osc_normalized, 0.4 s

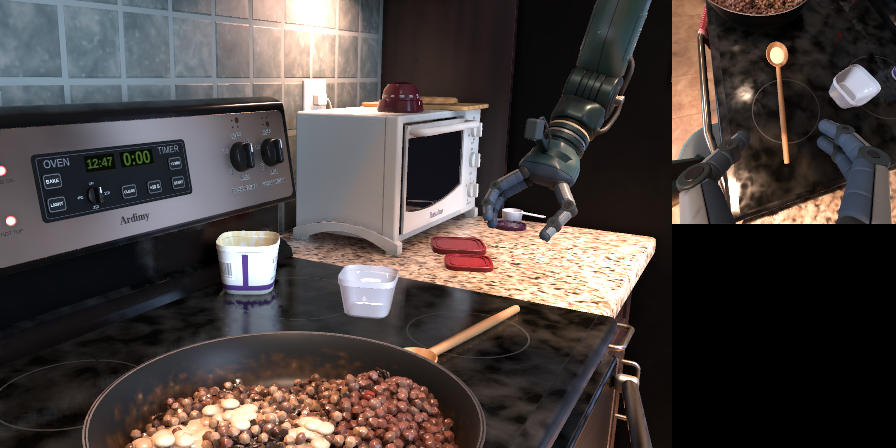R 296 -362 1058, 59 28 -76, 53 -85 9, 67, tips 0 -41 119, 10 40 121, -10 40 121. Camera 734 426 1253, -23 -95 -22, -97 23 2

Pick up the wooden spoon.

[0.047, 0.002, -0.121, 0.137, 0.023, -0.347, -0.27, 0.000, 0.000, 0.000, 0.000, 0.000, 0.000, 0.000, 0.000, 0.000]
